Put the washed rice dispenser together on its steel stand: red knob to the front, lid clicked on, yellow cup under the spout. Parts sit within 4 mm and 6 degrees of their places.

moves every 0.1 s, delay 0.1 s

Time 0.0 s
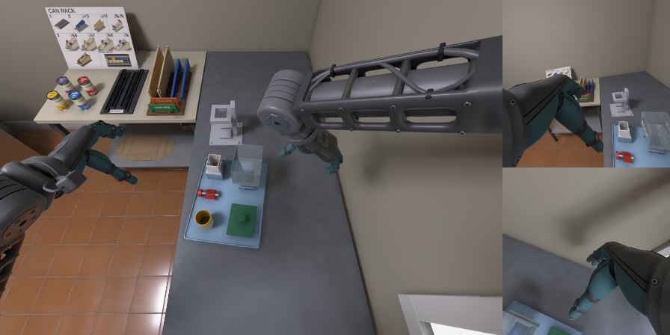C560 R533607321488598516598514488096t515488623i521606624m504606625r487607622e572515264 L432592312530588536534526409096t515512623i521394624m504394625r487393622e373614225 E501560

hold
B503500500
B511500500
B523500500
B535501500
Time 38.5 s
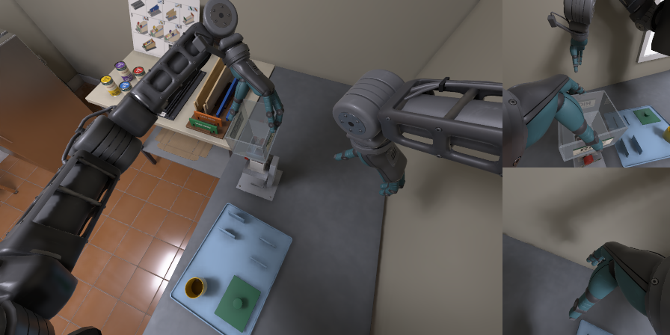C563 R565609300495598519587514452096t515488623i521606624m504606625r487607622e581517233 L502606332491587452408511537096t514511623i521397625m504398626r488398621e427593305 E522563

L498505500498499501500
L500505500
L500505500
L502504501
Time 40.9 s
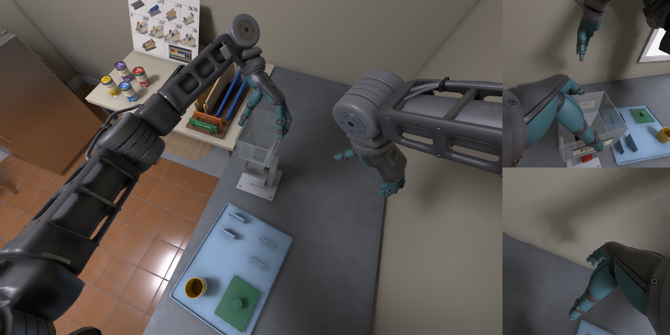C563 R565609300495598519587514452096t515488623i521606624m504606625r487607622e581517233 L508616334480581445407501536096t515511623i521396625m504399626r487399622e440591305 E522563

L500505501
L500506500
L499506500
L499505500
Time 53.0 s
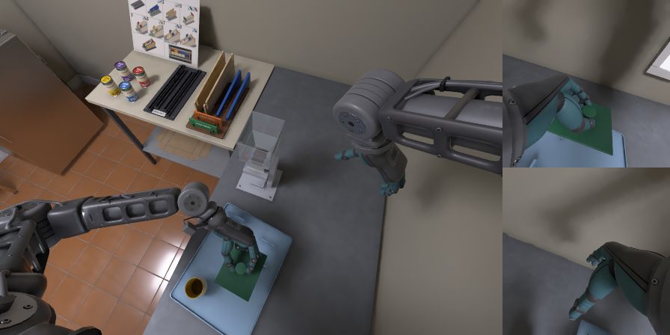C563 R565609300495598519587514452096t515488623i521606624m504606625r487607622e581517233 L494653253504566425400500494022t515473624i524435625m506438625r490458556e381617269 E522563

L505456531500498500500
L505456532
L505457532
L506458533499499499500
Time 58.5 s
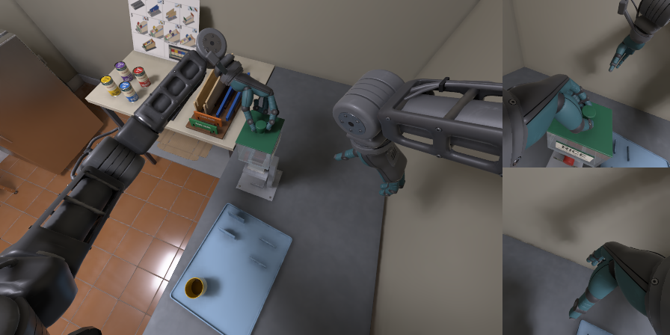C563 R565606304495598519587514452096t515488623i521606624m504606625r487607622e581514236 L509611339512568427401499483021t511474624i523437625m506439623r490457556e427603304 E522563

Lt500501500i500499500m500499500
Lt500503500i500496500m500496500
Lt501505500i500494500m500493501
Lt503518499i500481500m500479501r500502505
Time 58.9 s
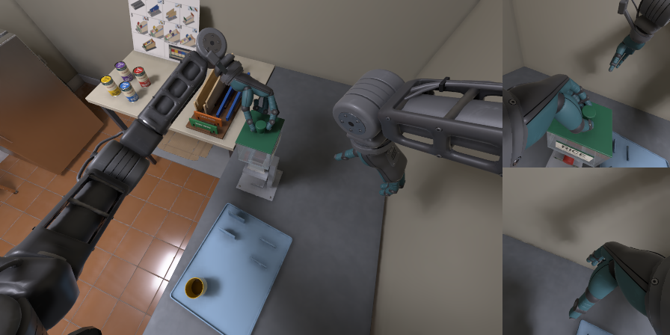C563 R565606304495598519587514452096t515488623i521606624m504606625r487607622e581514236 L509611339511568427401498483024t511475624i523435625m506438623r490457556e428604303 E522563

Lt503525500i500473501m500470502r500503506
Lt502520500i500477500m500469500r500502508
Lt501511500m499469497
Lt501503500m498477496r500500504
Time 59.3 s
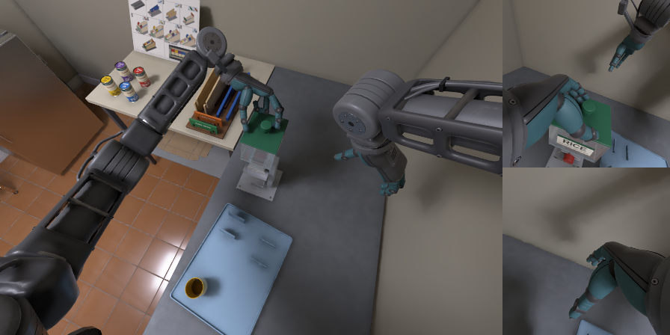C563 R565606304495598519587514452096t515488623i521606624m504606625r487607622e581514236 L509611339511568427401498484077t514499624i523407626m507407625r490460563e428603304 E522563

hold
Lm500503501
Lm501513503r500500501
Lm501515504
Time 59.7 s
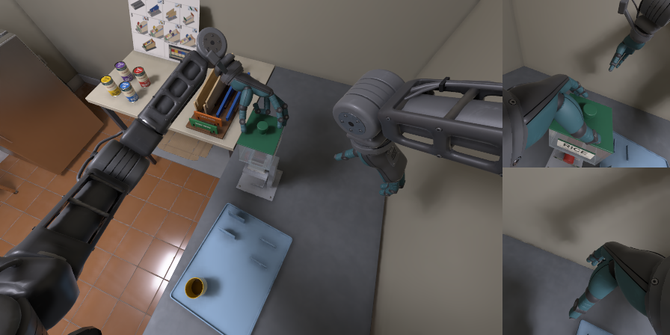C563 R565606304495598519587514452096t515488623i521606624m504606625r487607622e581514236 L509611339511568427401498484088t515501624i523406625m505390621r490460565e428603304 E522563

L500498502m500512502
L498489507m500510502
L495480509m499509501
L488474500499496500500
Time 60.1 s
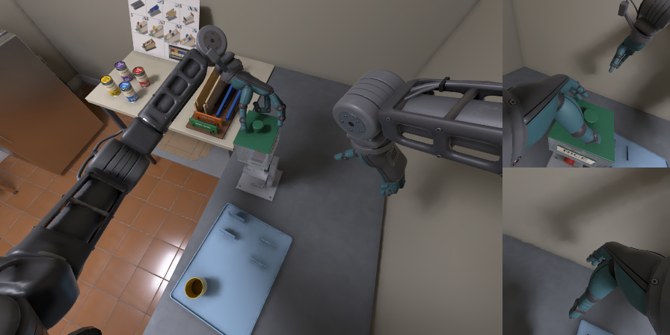C563 R565606304495598519587514452096t515488623i521606624m504606625r487607622e581514236 L509610341511568427401498483081t515501624i523406625m506404625r490460566e429602304 E522563

L480475485499493499500m500499500
L471482468498490499500m500497500
L468490458498488499500
L467501453498488498500
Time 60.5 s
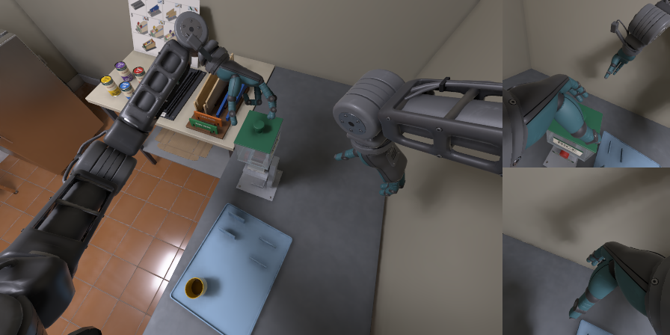C563 R565606304495598519587514452096t515488623i521606624m504606625r487607622e581514236 L501600335518567428403499475079t515501624i523406625m506407626r490460566e418604302 E522563

L468510452498488498500e444525457
L469517453497489498500e447522451
L470521455497489499500e449515447
L472524458498490499500
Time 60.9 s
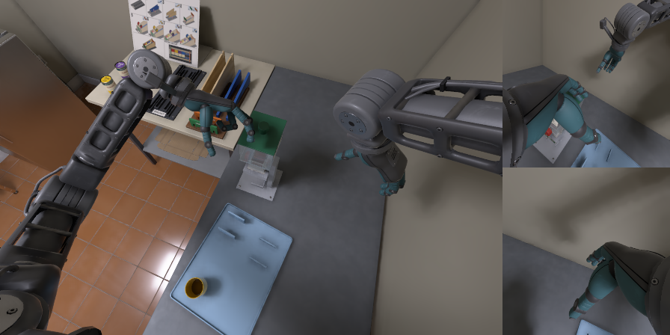C563 R565609300495598519587514452096t515488623i521606624m504606625r487607622e581517233 L488605312532564431409500458080t515501624i523406625m506406626r490460566e393617281 E522563

L474525461498491499500e463510442
L475528462498492499500e482524434
L475531461498491499500e497533425
L474534461498491499500e499526418
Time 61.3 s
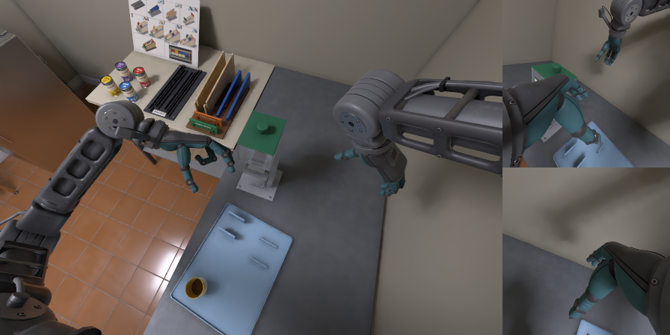C563 R565609300495598519587514452096t515488623i521606624m504606625r487607622e581517233 L477615296543562435416501446080t515501624i523406625m506406626r490460566e378623256 E522563

L473536461498491499500
L474537462498491499500
L476540463498491499500
L477541464498492499500
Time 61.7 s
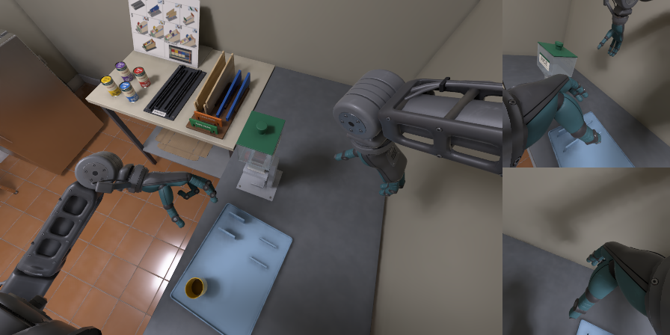C563 R565606304495598519587514452096t515488623i521606624m504606625r487607622e581514236 L467627284553560440424501434080t515501624i523406625m506406626r490460566e378627225 E522563

L477542465498492499500
L478543467498492500500
L479544468498492500500
L480545469499493499500
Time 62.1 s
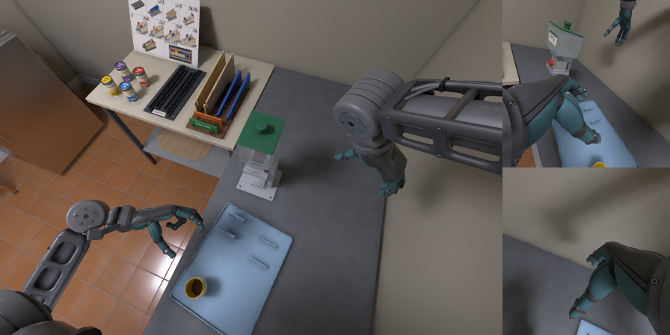C563 R565609300495598519587514452096t515488623i521606624m504606625r487607622e581517233 L457647266561558446434500425080t515501624i523406625m506406626r490460566e383623190 E522563

L481546469499493499500e516479464
L482546470499493499500e514483472
L481546472499493500500
L485540477499495500500
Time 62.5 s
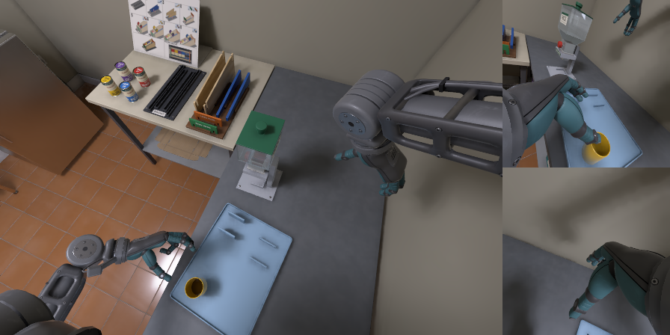C563 R565609300495598519587514452096t515488623i521606624m504606625r487607622e581517233 L449666254567556452442500419080t515501624i523406625m506406626r490460566e391615174 E522563

L489532482499496500500
L493519490
L497507496500499500500
hold
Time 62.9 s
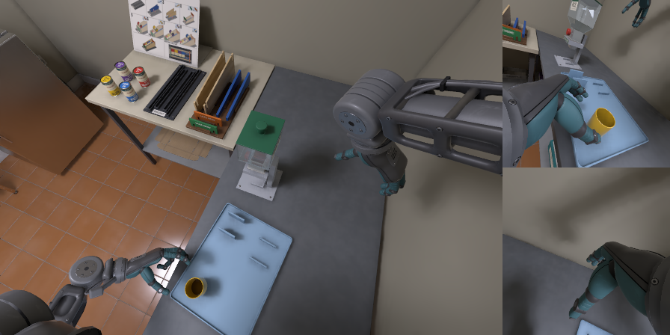C563 R565606304495598519587514452096t515488623i521606624m504606625r487607622e581514236 L445677250571555455447499415080t515501624i523406625m506406626r490460566e396610173 E522563

hold
L500500500
hold
L503502499
L511508495501500500500
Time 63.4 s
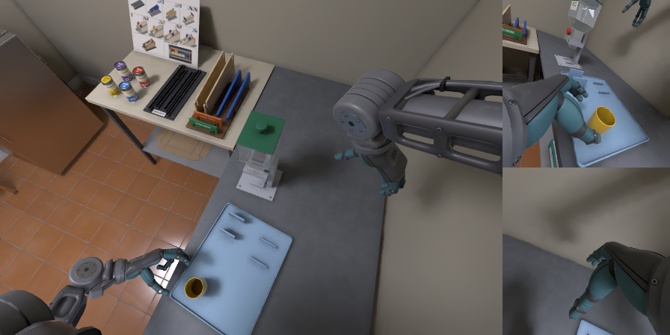C563 R565609300495598519587514452096t515488623i521606624m504606625r487607622e581517233 L444680246571555456448499415080t515501624i523406625m506406626r490460566e396613169 E522563

L519514490
L524518487
L523517487
L519514489e502499499
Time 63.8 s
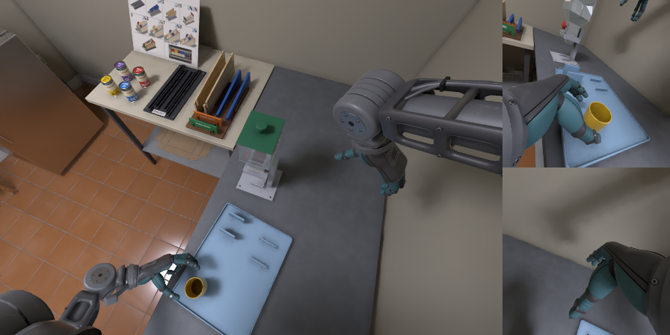C563 R565609300495598519587514452096t515488623i521606624m504606625r487607622e581517233 L452685242571555456448500415080t515501624i523406625m506406626r490460566e399614168 E522563

L513511491501500500500e493497502
L506506495e493497502
hold
hold
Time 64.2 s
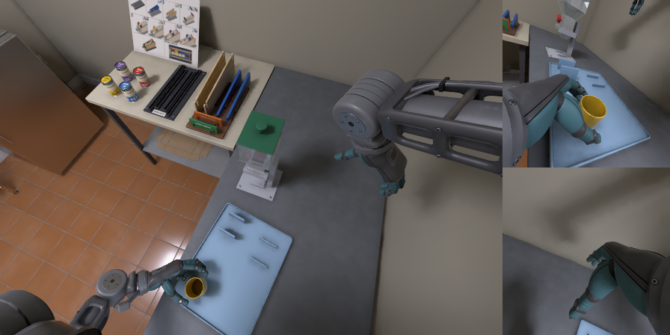C563 R565609300495598519587514452096t515488623i521606624m504606625r487607622e581517233 L456689239571556457448500415080t515501624i523406625m506406626r490460566e399614168 E522563

hold
Lt500495500i500506500m500505500
hold
Li500506500
Lt500496500i500506500m500505500
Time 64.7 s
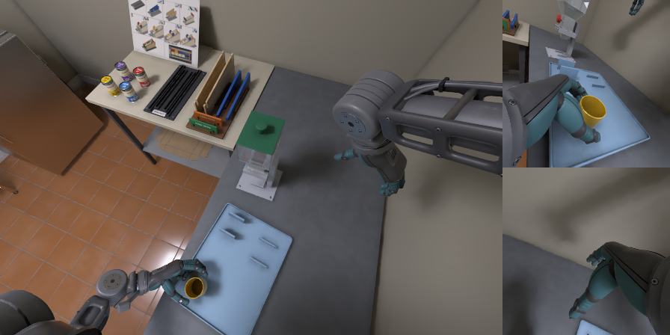C563 R565609300495598519587514452096t515488623i521606624m504606625r487607622e581517233 L456689239571556457448500415071t515497624i523411625m506410626r490460566e399614168 E522563

Lt500496500i500505500m500505500
Lt500496500i500505500m500505500
Lt500496500i500505500m500505500
Lt500496500i500505500m500505500
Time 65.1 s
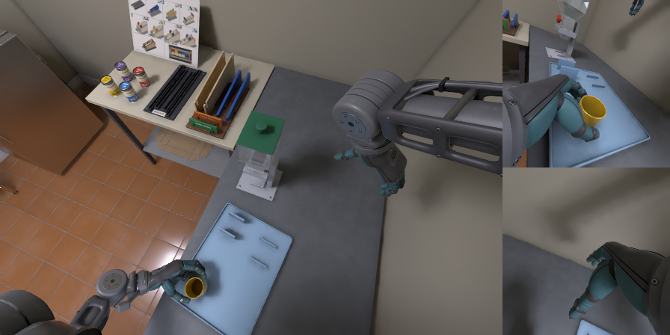C563 R565609300495598519587514452096t515488623i521606624m504606625r487607622e581517233 L456689239571556457448500415063t515493624i523416625m506415626r490460566e399614168 E522563

Lt500496500i500505500m500505500
Lt500496500i500505500m500506500
Lt500496500i500505500m500506500
Lt500501500i501500500m500506500
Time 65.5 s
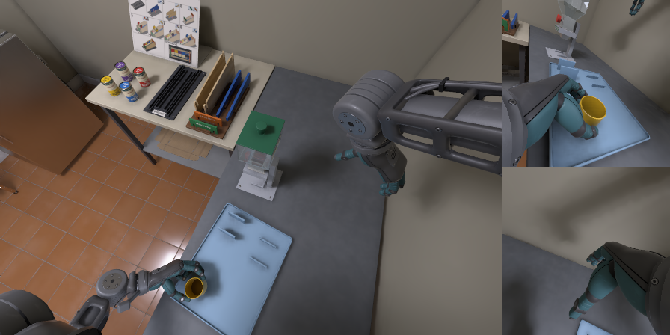C563 R565609300495598519587514452096t515488623i521606624m504606625r487607622e581517233 L456689239571556457448500415053t515489624i523422625m506421626r490460566e399614168 E522563

Lt500496500i500501500m500501499
Lt500490499i500503499m500502498r500500498
Lt501484498i499506499m500504498r500500497
Lt501486499m500506499
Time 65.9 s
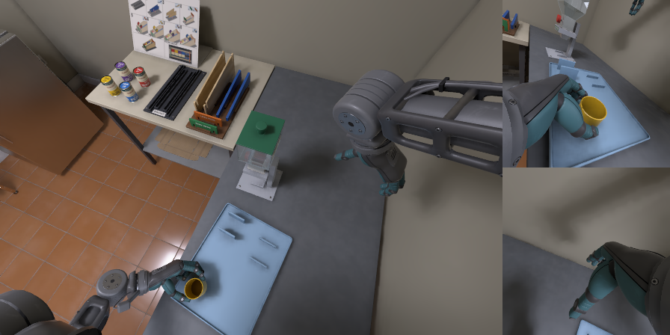C563 R565609300495598519587514452096t515488623i521606624m504606625r487607622e581517233 L456689239571556457448500415051t515488624i524423625m506423625r490460565e399614168 E522563

Lt501486499i499507500m500508499r500500497
Lr500500497
L500497501
L499487503500499500500i500507499r500500497e487491501
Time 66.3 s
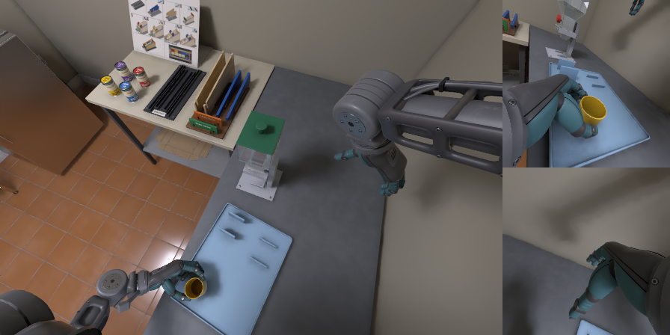C563 R565609300495598519587514452096t515488623i521606624m504606625r487607622e581517233 L456689239571556457448500415050t515488624i523423626m506423626r490459562e399614168 E522563

L499480510e475487505
L498482526500497500500e474498515
L499488543500495499500r500499497
L499493551500494499500
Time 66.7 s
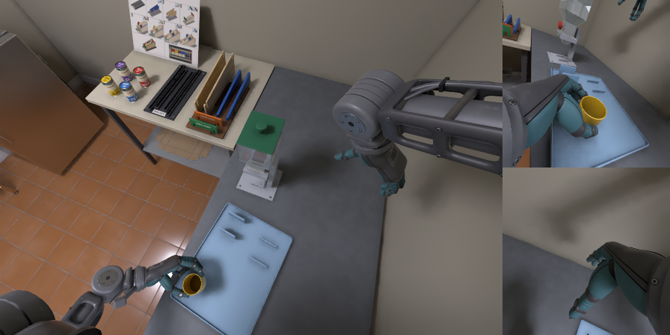C563 R565609300495598519587514452096t515488623i521606624m504606625r487607622e581517233 L456683244572556458449500414049t515488625i524424626m506423626r490459559e391611170 E522563

L498494553500494500500
L498495552500494500500r500499499
L498495552500494500500
L499495552500494500500
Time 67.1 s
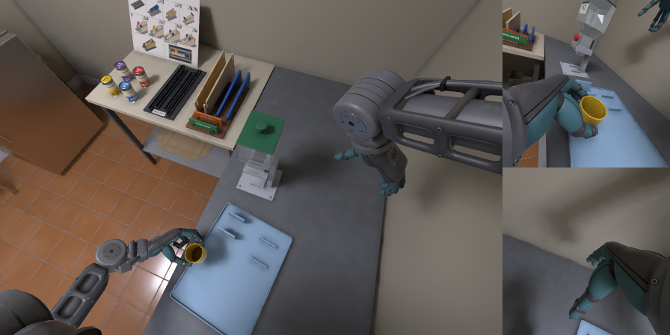C563 R565609300495598519587514452096t515488623i521606624m504606625r487607622e581517233 L456680266575555464457501410049t515488625i524424626m506423626r490458556e388621182 E522563

L499495552500494501500
L501496552500494501500
L503497552500494500500
L506498552501494500500
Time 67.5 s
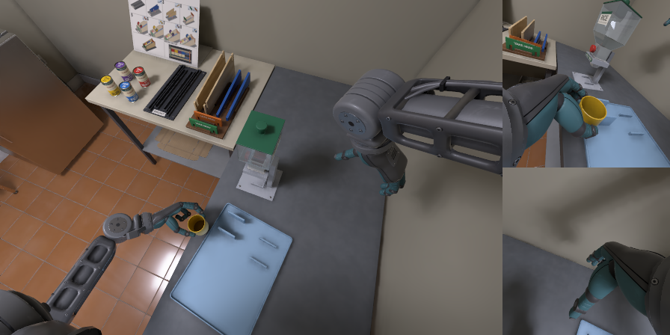C563 R565609300495598519587514452096t515488623i521606624m504606625r487607622e581517233 L456678287578555470464500407049t515488625i524424626m506423626r490458556e387629196 E522563

L510499551501494500500
L514501550500493500500
L518503548500493500500
L521504546500493501500
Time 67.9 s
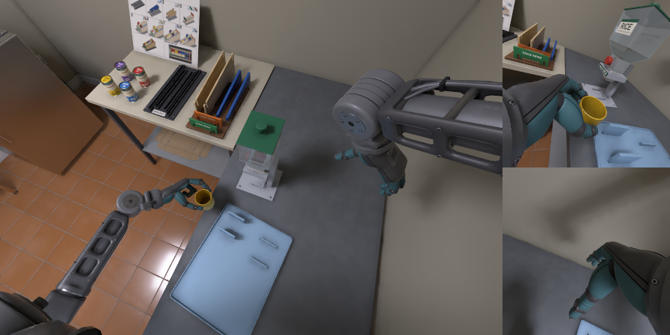C563 R565609300495598519587514452096t515488623i521606624m504606625r487607622e581517233 L460678309581555477472501404049t515488625i524424626m506423626r490458556e390637212 E522563

L525505544500494501500
L530507542500494500500
L534509539501494500500
L536511535501494500500
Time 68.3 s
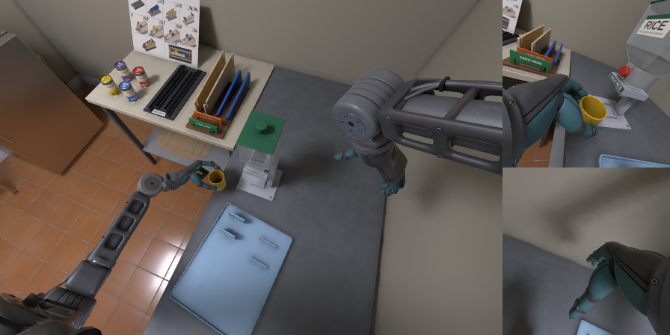C563 R565609300495598519587514452096t515488623i521606624m504606625r487607622e581517233 L470680328582555484481500402049t515488625i524424626m506423626r490458556e397643227 E522563

L535511530500494501500
L530509523500495501500
L522506515
L510504507
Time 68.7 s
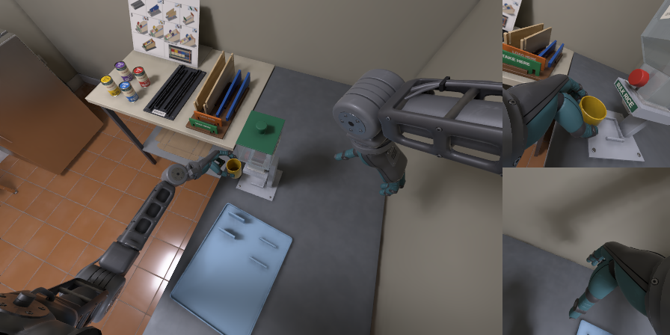C563 R565606304495598519587513452096t515488623i521606624m504606625r487607622e581514236 L485681345583555490488501401049t515488625i524424626m506423626r490458556e410644242 E522563

hold
hold
hold
L510503496500499500500
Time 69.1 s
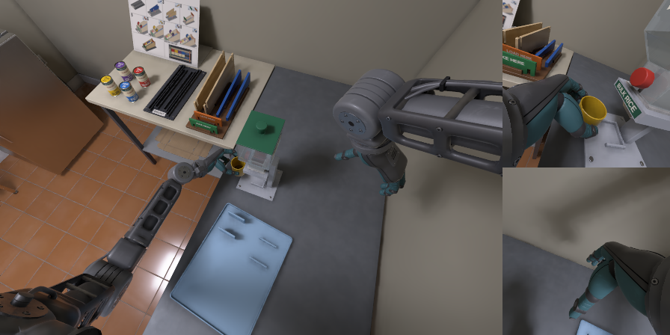C563 R565609300495598519587514452096t515488623i521606624m504606625r487607622e581517233 L487685343583555491489501401049t515488625i524424626m506423626r490458556e411647240 E522563

L519505493
L525506490499499499500
L523505491
L521503492
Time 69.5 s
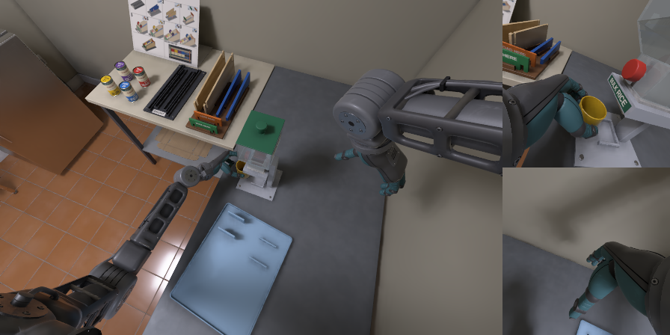C563 R565609300495598519587514452096t515488623i521606624m504606625r487607622e581517233 L493687341583555492490501400049t515488625i524424626m506423626r490458556e415648239 E522563

L520502492e506500499
L519501493e501499502
L517501493e501500502
L515501495e502501501
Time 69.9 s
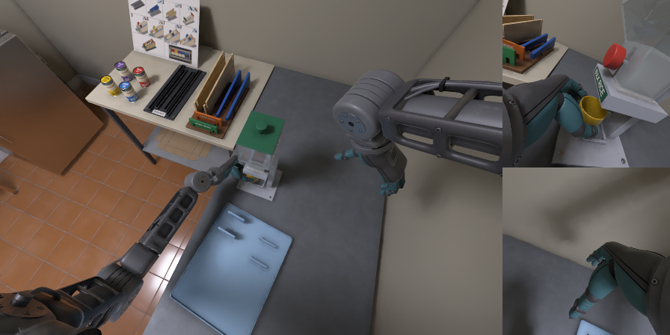C563 R565609300495598519587514452096t515488623i521606624m504606625r487607622e581517233 L502688337584554492491500400049t515488625i524424626m506423626r490458556e418649238 E522563

L512501495e502500502
L506501498e500499502
hold
hold
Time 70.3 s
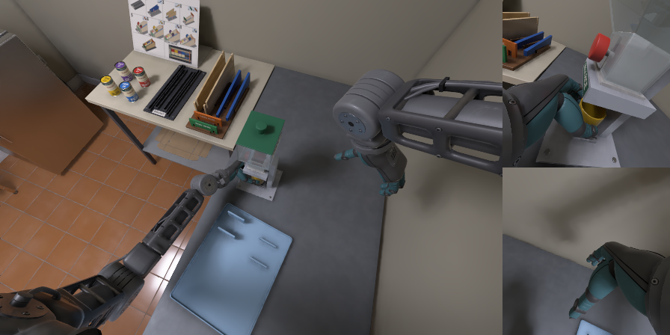C563 R565606304495598519587514452096t515488623i521606624m504606625r487607622e581514236 L507686339584554492490500400049t515488625i524424626m506423626r490458556e419646242 E522563

hold
Lt501493499i499503499m500503499
Lt501500500i500501500m500501500
Lt500502500i500498500m500498500
Lt500504500i500496500m500496500
Lt500509500i500487500m500487500r500501502
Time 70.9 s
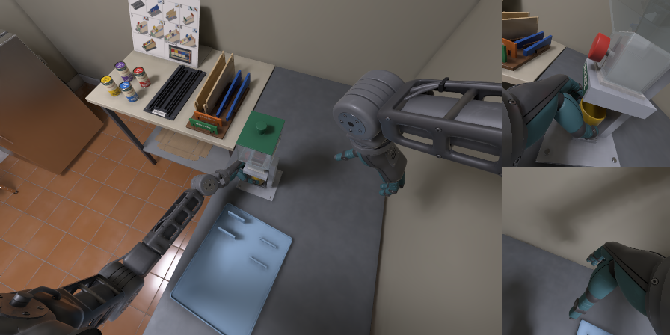C563 R565606304495598519587514452096t515488623i521606624m504606625r487607622e581514236 L507686339584554492490500400052t516490624i524423625m506423626r490458556e419646242 E522563

Lt500510500i500487500m500487500r500501505
Lt500505500i500491500m500491500r500501505
Lt499500500r500501506
Lt500498500r500501505
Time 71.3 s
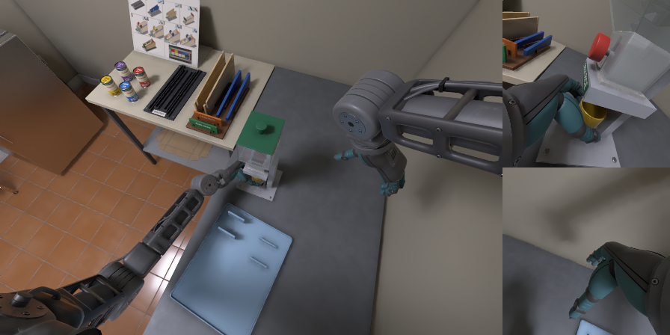C563 R565609300495598519587514452096t515488623i521606624m504606625r487607622e581517233 L506689336584554492490500400074t515499625i524410626m506410626r490459560e418649238 E522563

Lr500501504
hold
Lr500500501
L495498500
L486495501
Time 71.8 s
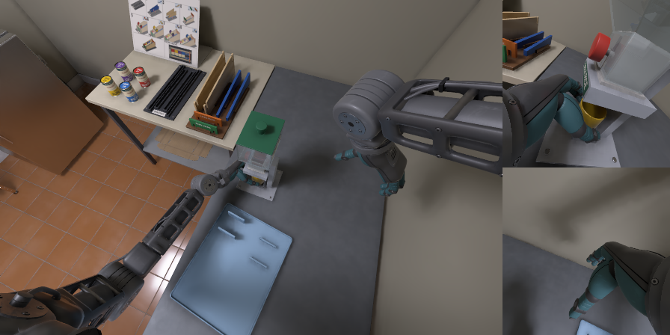C563 R565609300495598519587514452096t515488623i521606624m504606625r487607622e581517233 L506689335584554492490500400072t515497625i524410626m506409626r490460565e418649238 E522563

L476492502
L470490503
L467485503
L466478503
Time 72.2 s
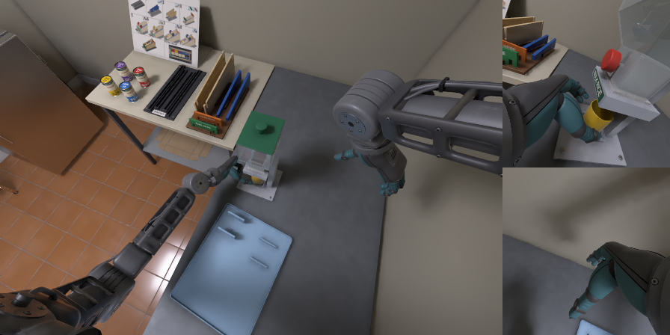C563 R565609300495598519587514452096t515488623i521606624m504606625r487607622e581517233 L498686336583555492491500400072t515497625i524410626m506409626r490460566e412647238 E522563

L466473503
L467471502
L471474501
L478480501
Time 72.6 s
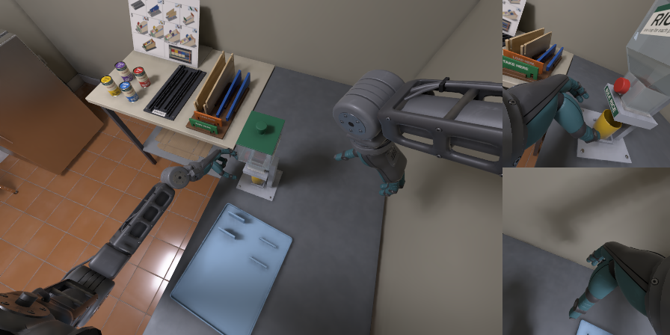C563 R565609300495598519587514452096t515488623i521606624m504606625r487607622e581517233 L484675337583555492491500400072t515497625i524410626m506409626r490460566e401644236 E522563

L487487501
hold
hold
hold
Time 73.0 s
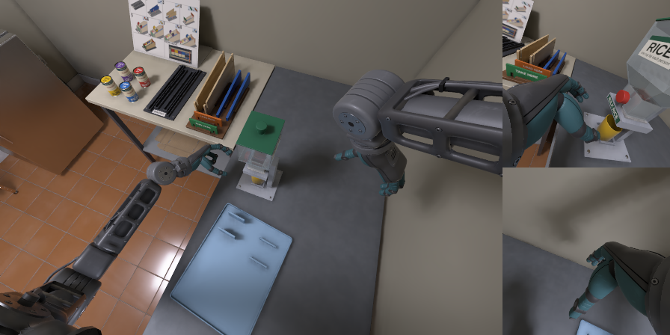C563 R565606304495598519587514452096t515488623i521606624m504606625r487607622e581514236 L478667341583554492490500400072t515497625i524410626m506409626r490460566e397639239 E522563

hold
hold
hold
hold
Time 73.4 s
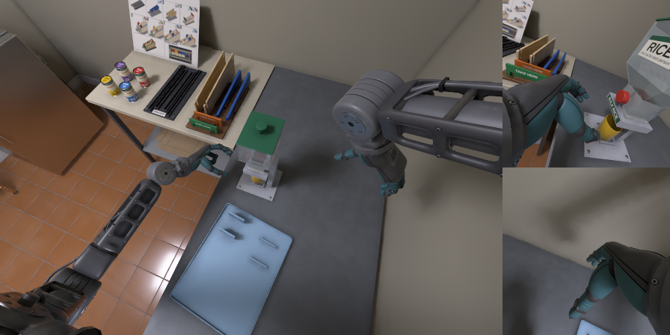C563 R565609300495598519587514452096t515488623i521606624m504606625r487607622e581517233 L478669337584554492490500400072t515497625i524410626m506409626r490460566e396642235 E522563

hold
hold
hold
hold
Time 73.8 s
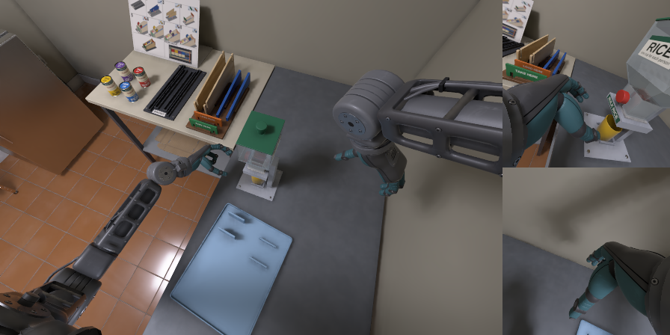C563 R565609300495598519587514452096t515488623i521606624m504606625r487607622e581517233 L478669338584554492490500400072t515497625i524410626m506409626r490460566e396642235 E522563

done
